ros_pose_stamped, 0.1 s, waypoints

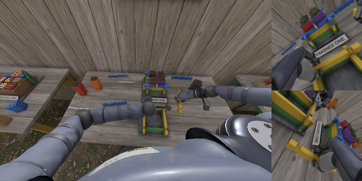R 361 -440 77, 12 -8 -99, 53 85 -1, 9, tips 14 34 124, 24 57 126, 6 59 125, -10 42 56, -22 42 51. L 370 -181 101, -2 -6 -100, -96 29 0, 11, tips 15 -33 125, 24 -58 126, 7 -59 125, -11 -43 56, -22 -42 51. Base. Camera 120 -19 701, 56 -15 -82, -26 -97 0
right_pose: {position: {x: 0.3608, y: -0.4395, z: 0.0768}, orientation: {x: 0.273, y: 0.959, z: -0.023, w: 0.069}}
right_gripper: {position: 0.0088}
right_thumb: {thumb_x: 0.0138, thumb_y: 0.0340, thumb_z: 0.1244}
right_index: {index_x: 0.0239, index_y: 0.0571, index_z: 0.1260}
right_middle: {middle_x: 0.0057, middle_y: 0.0585, middle_z: 0.1250}
right_ring: {ring_x: -0.0100, ring_y: 0.0421, ring_z: 0.0561}
right_little: {little_x: -0.0219, little_y: 0.0421, little_z: 0.0508}
left_pose: {position: {x: 0.3700, y: -0.1811, z: 0.1007}, orientation: {x: 0.597, y: -0.802, z: 0.017, w: 0.023}}
left_gripper: {position: 0.0107}
left_thumb: {thumb_x: 0.0150, thumb_y: -0.0328, thumb_z: 0.1247}
left_index: {index_x: 0.0239, index_y: -0.0581, index_z: 0.1257}
left_middle: {middle_x: 0.0068, middle_y: -0.0589, middle_z: 0.1253}
left_ring: {ring_x: -0.0105, ring_y: -0.0427, ring_z: 0.0560}
left_little: {little_x: -0.0222, little_y: -0.0422, little_z: 0.0509}
base: {forward: 0.0000, left: 0.0000, turn_left: 0.000}

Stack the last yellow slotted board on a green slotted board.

right_pose: {position: {x: 0.3449, y: -0.4087, z: 0.1008}, orientation: {x: 0.174, y: 0.982, z: -0.016, w: 0.070}}
right_gripper: {position: 0.0000}
right_thumb: {thumb_x: 0.0168, thumb_y: 0.0532, thumb_z: 0.1177}
right_index: {index_x: 0.0221, index_y: 0.0461, index_z: 0.1219}
right_middle: {middle_x: 0.0058, middle_y: 0.0508, middle_z: 0.1213}
right_ring: {ring_x: -0.0095, ring_y: 0.0408, ring_z: 0.0571}
right_little: {little_x: -0.0214, little_y: 0.0416, little_z: 0.0511}
left_pose: {position: {x: 0.3698, y: -0.1807, z: 0.1034}, orientation: {x: 0.592, y: -0.806, z: 0.019, w: 0.025}}
left_gripper: {position: 0.0146}
left_thumb: {thumb_x: 0.0150, thumb_y: -0.0304, thumb_z: 0.1247}
left_index: {index_x: 0.0239, index_y: -0.0607, index_z: 0.1256}
left_middle: {middle_x: 0.0068, middle_y: -0.0620, middle_z: 0.1253}
left_ring: {ring_x: -0.0107, ring_y: -0.0430, ring_z: 0.0558}
left_little: {little_x: -0.0218, little_y: -0.0422, little_z: 0.0508}
